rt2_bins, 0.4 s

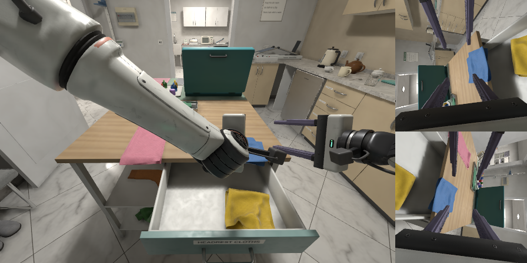R 545 -264 975, 82 38 -44, 47 0 88, 71. L 545 -137 977, 82 -37 -44, -47 0 -88, 71. Base. Head 0 34. Camera 158 0 1251, 83 0 -56, 0 -100 0

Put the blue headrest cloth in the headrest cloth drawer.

0 128 128 94 128 128 128 114 128 128 95 128 128 128 114 128 128 128 128 128
